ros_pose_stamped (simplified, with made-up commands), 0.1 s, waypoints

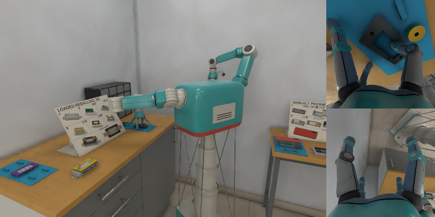R 318 -344 263, 0 0 -100, 0 100 0, 126, tips 0 -73 123, 72 0 123, 0 72 123, -72 0 123. L 386 318 18, -1 1 -100, 69 -73 -1, 63, tips 0 38 123, 92 0 112, 0 -38 123, -96 0 109. Base. Camera -908 914 536, 82 -51 -26, -53 -85 -2
right_pose: {position: {x: 0.3181, y: -0.3440, z: 0.2627}, orientation: {x: 0.000, y: -1.000, z: 0.000, w: 0.000}}
right_gripper: {position: 0.1261}
right_thumb: {thumb_x: 0.0000, thumb_y: -0.0726, thumb_z: 0.1232}
right_index: {index_x: 0.0724, index_y: 0.0000, index_z: 0.1233}
right_middle: {middle_x: 0.0000, middle_y: 0.0724, middle_z: 0.1233}
right_ring: {ring_x: -0.0724, ring_y: 0.0000, ring_z: 0.1233}
left_pose: {position: {x: 0.3864, y: 0.3185, z: 0.0182}, orientation: {x: -0.929, y: -0.369, z: 0.001, w: 0.005}}
left_gripper: {position: 0.0630}
left_thumb: {thumb_x: 0.0000, thumb_y: 0.0384, thumb_z: 0.1233}
left_index: {index_x: 0.0925, index_y: 0.0000, index_z: 0.1118}
left_middle: {middle_x: 0.0000, middle_y: -0.0380, middle_z: 0.1234}
left_ring: {ring_x: -0.0958, ring_y: 0.0000, ring_z: 0.1087}
base: {forward: 0.0000, left: 0.0000, turn_left: 0.000}

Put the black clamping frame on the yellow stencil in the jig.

right_pose: {position: {x: 0.3182, y: -0.3438, z: 0.2630}, orientation: {x: 0.000, y: -1.000, z: 0.000, w: 0.000}}
right_index: {index_x: 0.0723, index_y: 0.0000, index_z: 0.1233}
left_pose: {position: {x: 0.3870, y: 0.3184, z: 0.0277}, orientation: {x: -0.930, y: -0.367, z: 0.004, w: 0.007}}
left_gripper: {position: 0.0627}
left_thumb: {thumb_x: 0.0000, thumb_y: 0.0377, thumb_z: 0.1231}
left_index: {index_x: 0.0952, index_y: 0.0000, index_z: 0.1093}
left_middle: {middle_x: 0.0000, middle_y: -0.0382, middle_z: 0.1234}
left_ring: {ring_x: -0.0955, ring_y: 0.0000, ring_z: 0.1091}
base: {forward: 0.0006, left: 0.0000, turn_left: -0.001}
